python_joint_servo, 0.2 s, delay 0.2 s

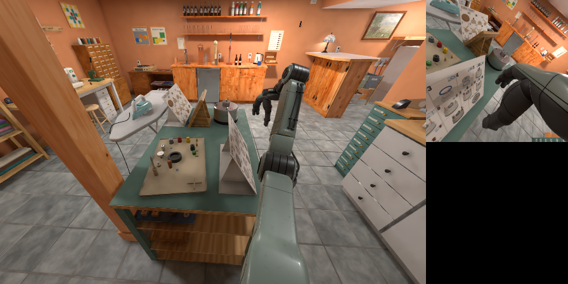R joints -35 77 59 21 -101 -23, 659 515 313, 1 4 -100, 36 93 4, 95, tips 20 -1 149, 30 113 150, 8 113 150, -13 48 80. Torso joints 456. Base. Head 57 36. Camera 78 74 652, 44 68 -59, 84 -54 0
arm.servo_j([-0.610, 1.348, 1.025, 0.369, -1.760, -0.402])
arm.gripper.move(0.095)
arm.move_thumb(0.020, -0.001, 0.149)
arm.move_index(0.030, 0.113, 0.150)
arm.move_middle(0.008, 0.113, 0.150)
arm.move_ring(-0.013, 0.048, 0.080)
torso.move(0.456)
base.move(0.000, 0.000, 0.000)
head.move(0.995, 0.628)

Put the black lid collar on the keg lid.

arm.servo_j([-0.641, 1.383, 0.977, 0.349, -1.741, -0.387])
arm.move_index(0.031, 0.114, 0.150)
arm.move_middle(0.008, 0.114, 0.150)
head.move(0.993, 0.628)
